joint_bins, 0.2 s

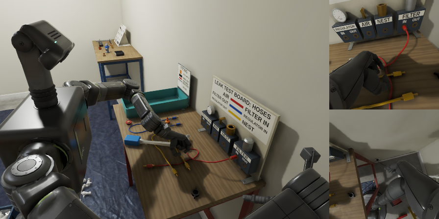R joints 90 50 -73 66 96 -87 56, 571 -305 1053, -30 62 -72, 74 -32 -59, 96, tips 15 -12 123, 21 106 124, 4 106 125, -13 107 122, -28 104 102. L joints 69 46 -89 123 24 -71 117, 465 99 891, 16 -43 -89, -93 -36 0, 8, tips 18 -30 107, 18 -64 108, 7 -44 74, -10 -40 66, -21 -39 59. Torso joints 304. Base. Camera 258 -570 1549, 15 85 -51, 98 -18 0

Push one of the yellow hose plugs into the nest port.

128 128 128 128 128 128 128 255 128 128 128 128 128 128 128 128 128 128 128 128 128 128 128 128 128 128 128 127 128 128 23 128 128 128 128 128 128 128 128 128 128 128 128 128 128 128 128 128 128 128
